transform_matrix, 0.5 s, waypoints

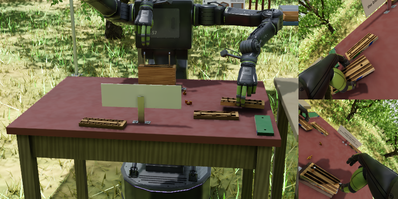R 306 -42 230, 0 -3 -100, 100 1 0, 69, tips 15 5 124, 24 88 126, 6 89 126, -10 41 66, -22 39 59. L 532 372 39, -1 -3 -100, -100 9 0, 50, tips 15 -14 124, 23 -79 125, 7 -79 125, -10 -42 56, -22 -42 51. Base. Camera 2212 276 616, -93 -15 -32, -16 99 -2
right matrix: -0.010 1.000 0.003 0.306 0.999 0.010 -0.032 -0.042 -0.032 0.003 -0.999 0.230; gripper: 0.069; thumb: 0.015 0.005 0.124; index: 0.024 0.088 0.126; middle: 0.006 0.089 0.126; ring: -0.010 0.041 0.066; little: -0.022 0.039 0.059
left matrix: -0.085 -0.996 -0.005 0.532 -0.996 0.085 -0.028 0.372 0.029 0.003 -1.000 0.039; gripper: 0.050; thumb: 0.015 -0.014 0.124; index: 0.023 -0.079 0.125; middle: 0.007 -0.079 0.125; ring: -0.010 -0.042 0.056; little: -0.022 -0.042 0.051
base: 0.000 0.000 0.000

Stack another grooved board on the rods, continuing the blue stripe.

right matrix: -0.010 1.000 0.004 0.361 0.999 0.010 -0.034 -0.159 -0.034 0.004 -0.999 0.227; gripper: 0.070; thumb: 0.015 0.004 0.124; ring: -0.010 0.041 0.065; little: -0.021 0.039 0.059
left matrix: -0.075 -0.997 -0.008 0.487 -0.997 0.075 -0.029 0.286 0.029 0.005 -1.000 0.096; gripper: 0.035; thumb: 0.017 -0.038 0.119; index: 0.022 -0.066 0.124; middle: 0.006 -0.067 0.123; ring: -0.011 -0.043 0.056; little: -0.021 -0.041 0.052
